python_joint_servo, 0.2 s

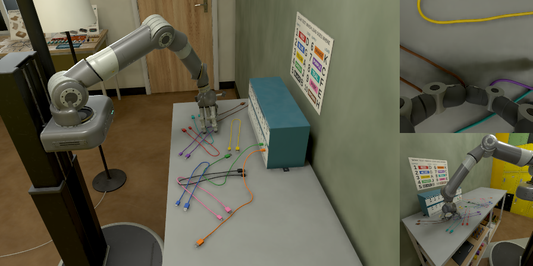R joints -27 64 24 81 137 -50 22, 593 398 24, 24 -10 -97, -32 -95 2, 0, tips 0 -12 158, 30 95 176, 0 6 161, -30 96 175. Torso joints 890. Base. Camera 510 -1015 893, 0 83 -55, 100 -4 -5
arm.servo_j([-0.463, 1.122, 0.422, 1.411, 2.399, -0.878, 0.381])
arm.gripper.move(0.000)
arm.move_thumb(0.000, -0.012, 0.158)
arm.move_index(0.030, 0.095, 0.176)
arm.move_middle(0.000, 0.006, 0.161)
arm.move_ring(-0.030, 0.096, 0.175)
torso.move(0.890)
base.move(0.000, 0.000, 0.000)

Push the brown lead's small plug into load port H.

arm.servo_j([-0.458, 1.064, 0.402, 1.530, 2.355, -0.815, 0.427])
arm.move_thumb(0.000, -0.003, 0.152)
arm.move_middle(0.000, -0.009, 0.151)
arm.move_ring(-0.030, 0.095, 0.176)
